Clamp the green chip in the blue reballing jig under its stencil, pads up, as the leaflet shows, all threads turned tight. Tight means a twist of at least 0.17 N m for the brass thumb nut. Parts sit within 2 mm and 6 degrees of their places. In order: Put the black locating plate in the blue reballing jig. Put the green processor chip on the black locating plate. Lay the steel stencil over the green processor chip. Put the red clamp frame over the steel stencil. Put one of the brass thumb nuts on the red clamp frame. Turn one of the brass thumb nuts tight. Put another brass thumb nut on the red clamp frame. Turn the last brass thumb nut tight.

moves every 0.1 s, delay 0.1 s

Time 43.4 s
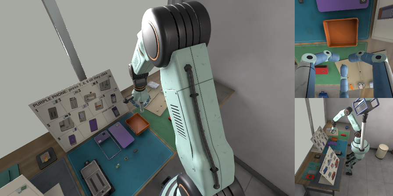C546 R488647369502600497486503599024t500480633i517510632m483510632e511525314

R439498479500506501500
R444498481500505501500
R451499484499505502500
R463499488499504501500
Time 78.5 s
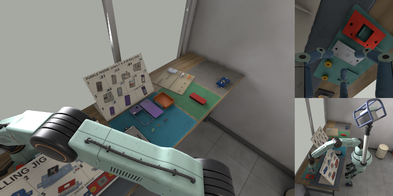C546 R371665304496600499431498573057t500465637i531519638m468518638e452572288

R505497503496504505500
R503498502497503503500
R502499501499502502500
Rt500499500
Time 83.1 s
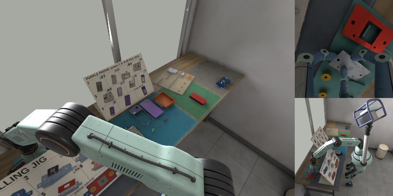C546 R371675304487599493435497576034t500474633i522512632m479512632e453571291

R500498500
R500497500
R500495500
R500492500502501498500
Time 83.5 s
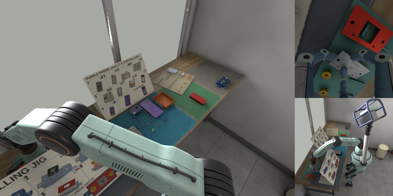C546 R372673304487599493435497576035t500474633i522512632m478513632e453570291

R500488500504501495500t500495500i504503500m496502500
R500485500505500493500
R499483500506500492500
R499486500506500494500t500498500i503501500m497502500
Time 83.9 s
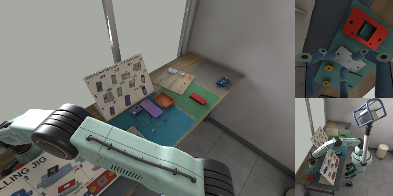C546 R372668304495600499436497576042t500470633i525515632m475514632e453570289

R500491500505500496500i502501500
hold
hold
R500500500
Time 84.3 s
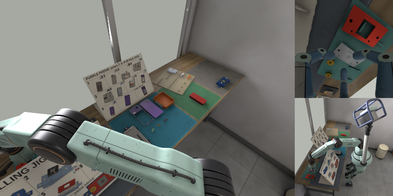C546 R372664304500600505436496576046t500469633i527516632m473516632e452572286

hold
Rt500498502i506503507m494503507
R501500502499502501500t500494507
R501500505497505502500t500494506
R502500508495508503500
R503500509494509504500t500497502
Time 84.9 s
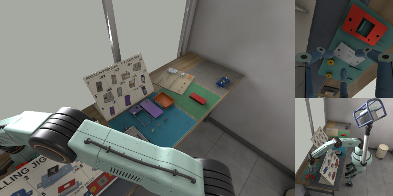C546 R372664306498600502440498580059t500464639i533519639m467519639e453571288

R503500507494508504500
R502500505496506503500t500500499
R501500503498503501500t500501499
Rt500500499
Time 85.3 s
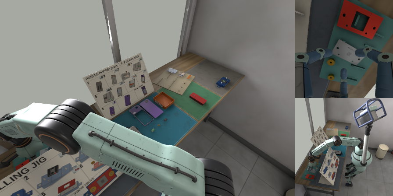C546 R373664308493600495449501586060t500462639i533519639m467519639e454568291

Rt500499500
R500500500
hold
R500504500
R499509500
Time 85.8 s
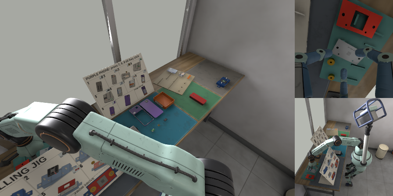C546 R373664308493600495449501586060t500462639i533519639m467519639e454568292

R499515499500500501500
R499518499
R499516499
R499513500
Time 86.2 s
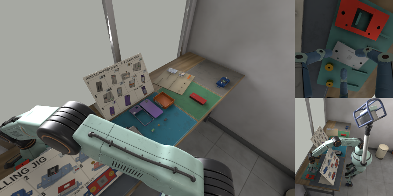C546 R373671308493600495449501586060t500462639i533519639m467519639e453571292

R499508500
R500505500
R500502500
R500501500
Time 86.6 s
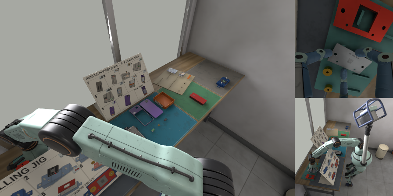C546 R372674308492600495449501586060t500462639i533519639m467519639e452574292

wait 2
R500502499t500504497i496498496m504498496
R500504499t500504499i497498499m503498499
Rt500505499i494497498m507496498
R500503500t500504500i494497499
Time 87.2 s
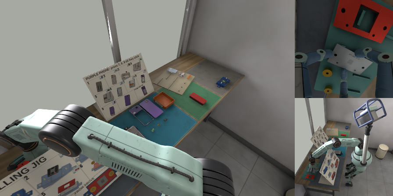C546 R372675308492600495449500586057t500464637i532518637m468518637e452575292

Rt500505498i493496498m507496498
Rt500506498i493496498m508496497
Rt500506498i491496498m509495497
Rt500505498i490496497m510495496
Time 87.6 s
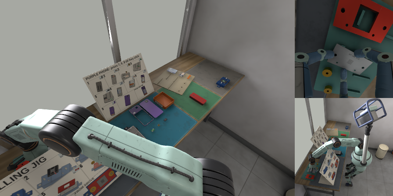C546 R372675308492600495449500586054t500467637i531517637m468517638e452575292

Rt500506498i490495497m511494496
Ri489494496m512494495
Rt500507498
R500504500
hold
R500505499
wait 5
R500504499t500507497i488495495
R500502500
R501500500
R501498500
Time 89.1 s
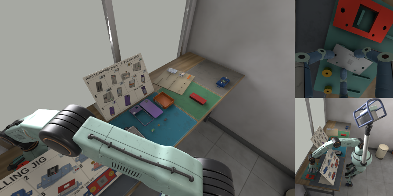C546 R372675308492600495449501586053t500467636i531516637m469517637e452575292

hold
R500498500
R500497500
R500496500
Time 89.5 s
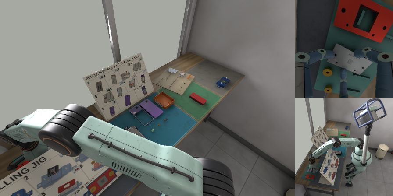C546 R372674308492600495449501586053t500467636i531516637m469517637e452574292

R500493500501501499500
R500489500502501497500
R499484500503500496500
R499482499504500495500
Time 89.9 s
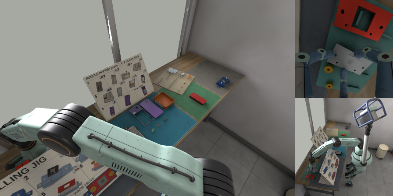C546 R372671308494600496449500586053t500467636i531516637m469517637e453573291

R500485499504500495500
R500489499503500496500
hold
R500499500
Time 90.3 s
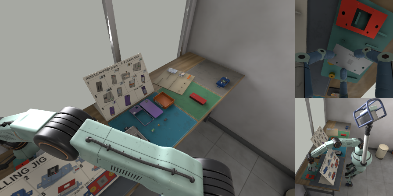C546 R372665308501600501449499586053t500467636i531516637m469517637e452574289

hold
hold
R505498503
R511496508500501500500t500506497i489495496
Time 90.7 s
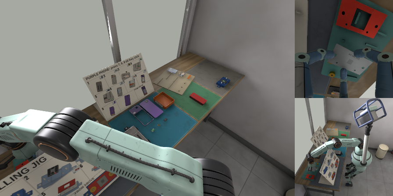C546 R373664308501600502449499586053t500467636i531516637m469517637e452574289

R520493514500503500500i489496496m511495495
R527490520500504500500
R534488525500504500500i490496496
R537487526500505500500t500505498m510495496
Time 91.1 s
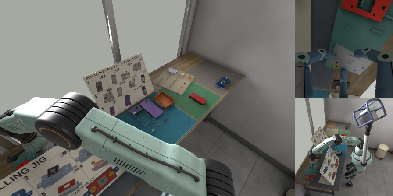C546 R382661315501600502453499588053t500467636i531516637m469517637e456564292

R537487527500506499500
R538487528500506499500
R539488528500506499500i491497497
R538488527500506500500m509497497
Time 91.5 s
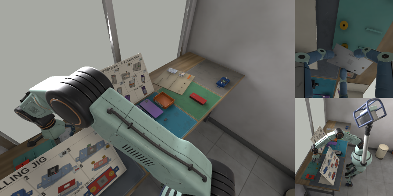C546 R399656327501600502461499592053t500467636i531516637m469516637e466551298

R537489526500506500500t500504498
R538490527500507499500
R539493528500507499500i492498497m508497497
R540495528500507499500
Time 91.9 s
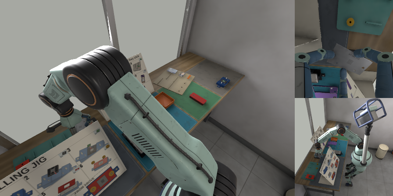C546 R418651340501600501471499596052t500467636i531516637m469516637e479540304

R539496527500507499500
R540497528500508499500
R540497527500508500500
R540497528500508500500
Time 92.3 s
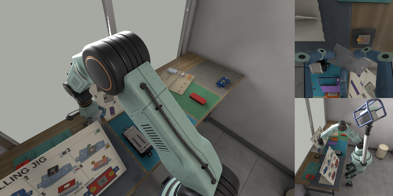C546 R435650352501600501482499598052t500467636i531516637m469516637e488535308

R539498528500509499500i493498497
R538498528500509499500t500503499
R539498529500509499500
R539498529501509500500
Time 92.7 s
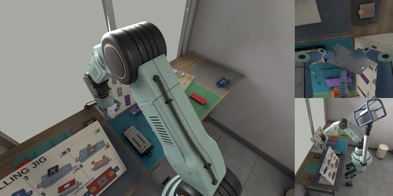C546 R450649363501600500494500600052t500467636i531515636m469516636e494533312

R538498529501508500500i493499498m507498498
R538498528500508499500
R538498528500509499500t500502498i494499498
R539498528500509499500
